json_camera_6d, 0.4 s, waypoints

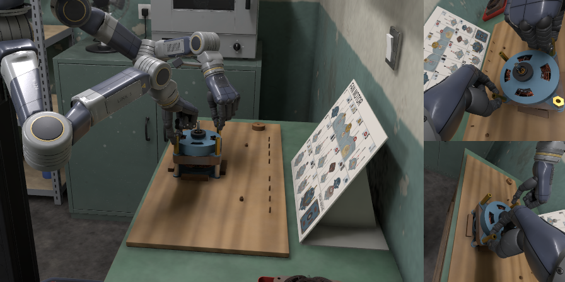R -95 -7 1336, -2 92 39, 51 -32 80, 0, tips 14 36 124, 17 57 125, 7 44 68, -10 40 60, -21 40 54. L 20 -47 1433, -2 92 40, -49 -36 79, 0, tips 15 -36 124, 17 -58 125, 7 -44 67, -10 -40 60, -21 -39 54. Base. Camera 643, 2 -92 -39
{"right": {"position": [-0.095, -0.007, 1.336], "rotation": [-0.859, -0.214, 0.465, 0.511, -0.325, 0.796], "gripper": 0.000, "thumb": [0.014, 0.036, 0.124], "index": [0.017, 0.057, 0.125], "middle": [0.007, 0.044, 0.068], "ring": [-0.010, 0.040, 0.060], "little": [-0.021, 0.040, 0.054]}, "left": {"position": [0.020, -0.047, 1.433], "rotation": [-0.869, 0.185, -0.459, -0.495, -0.357, 0.792], "gripper": 0.000, "thumb": [0.015, -0.036, 0.124], "index": [0.017, -0.058, 0.125], "middle": [0.007, -0.044, 0.067], "ring": [-0.010, -0.040, 0.060], "little": [-0.021, -0.039, 0.054]}, "base": [0.000, 0.000, 0.000]}

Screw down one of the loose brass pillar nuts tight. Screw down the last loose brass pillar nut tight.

{"right": {"position": [-0.095, -0.008, 1.335], "rotation": [-0.217, -0.384, 0.897, 0.976, -0.070, 0.207], "gripper": 0.000, "thumb": [0.017, 0.051, 0.118], "index": [0.019, 0.042, 0.119], "middle": [0.007, 0.044, 0.064], "ring": [-0.010, 0.041, 0.057], "little": [-0.021, 0.041, 0.051]}, "left": {"position": [0.020, -0.047, 1.434], "rotation": [-0.954, -0.131, 0.269, 0.299, -0.374, 0.878], "gripper": 0.000, "thumb": [0.018, -0.051, 0.119], "index": [0.018, -0.043, 0.119], "middle": [0.007, -0.044, 0.063], "ring": [-0.010, -0.042, 0.056], "little": [-0.021, -0.040, 0.052]}, "base": [0.000, 0.000, -0.001]}
